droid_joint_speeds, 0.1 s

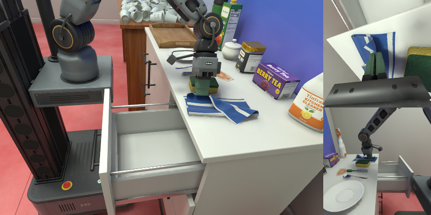R joints 26 27 101 -30 48 3, 463 -280 841, -6 -39 -92, 15 91 -40, 2. Torso joints 369. Camera 219 -758 1158, 19 78 -60, 98 -19 7

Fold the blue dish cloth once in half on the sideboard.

[0.10, 0.10, -0.07, 0.56, -0.02, -0.46, 1.00, 0.000]
